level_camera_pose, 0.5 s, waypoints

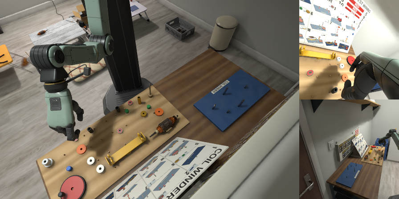R -290 549 242, 1 100 0, 4 0 -100, 18, tips 22 31 129, 23 82 130, 8 52 89, -13 48 80. Base. Camera 673, -4 84 54, 100 5 0
R428637311501600500504500400018t500500500i500500500m500500500r500500500 B500500500

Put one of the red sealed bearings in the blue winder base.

R411654307500600500496500400014t500503501i500496500m500500501r500501500
